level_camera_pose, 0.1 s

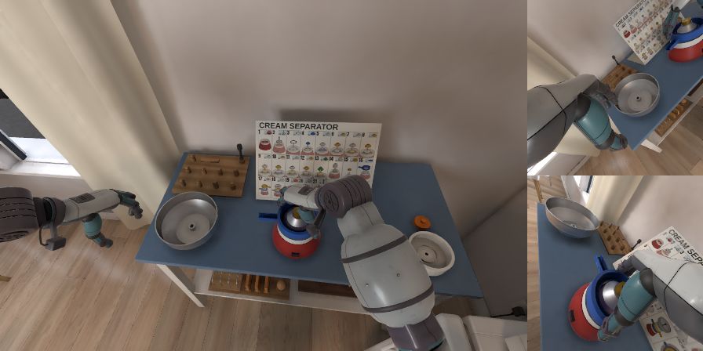R 64 684 406, 0 100 2, -63 -2 78, 119, tips 21 -16 151, 30 130 153, 6 127 155. L -422 590 339, 0 100 0, -42 0 -91, 76, tips 21 -9 153, 34 -106 154, 9 -106 154. Base. Camera 810, -4 76 65, 100 6 0
R516671352500600502437498578119t500500500i500500500m500500500 L395648335500600500458500409076t500500500i500500500m500500500 B500500500

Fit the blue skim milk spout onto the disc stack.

R516672352500600502437498578108t500527505i499483505m501489501 L395648335500600500458500409077
